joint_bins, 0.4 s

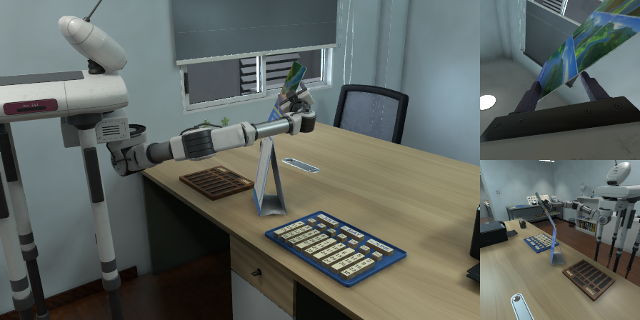R joints 65 109 -94 74 34 66 54, 833 -61 1240, 25 94 24, -79 34 -51, 77. Torso joints 569. Base. Camera 89 -1506 1558, 33 88 -34, 93 -36 -3

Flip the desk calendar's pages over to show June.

87 120 90 63 129 165 209 178 128 128 128 128
